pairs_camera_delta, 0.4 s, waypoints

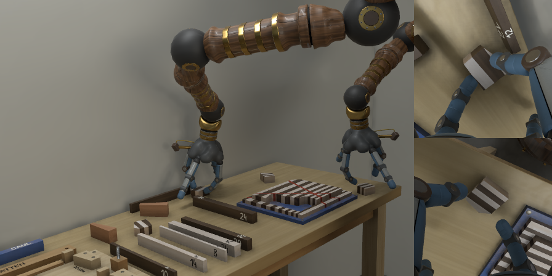R 539 129 1829, 19 93 33, -91 29 -29, 64, tips 0 -42 179, 145 0 159, 0 42 179, -146 0 158. L -22 170 1864, -14 94 30, -87 -26 42, 31, tips 0 27 179, 136 0 166, 1 -24 178, -134 0 167. Base. Camera 590, -4 -98 -21

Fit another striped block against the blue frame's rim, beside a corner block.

R: position x=+0 y=+0 z=+0 grip=+1 thumb thumb_x=+0 thumb_y=+0 thumb_z=+0 index index_x=+2 index_y=+0 index_z=-1 middle middle_x=+0 middle_y=+0 middle_z=+0 ring ring_x=+0 ring_y=+0 ring_z=+0 | L: position x=+0 y=-20 z=-5 rotation rx=+0.0 ry=+0.1 rz=-0.1 grip=-15 thumb thumb_x=+0 thumb_y=-14 thumb_z=-6 index index_x=-8 index_y=+0 index_z=+5 middle middle_x=-1 middle_y=+16 middle_z=-8 ring ring_x=+0 ring_y=+0 ring_z=+0 | base forward=+0 left=+0 turn_left=+0.0
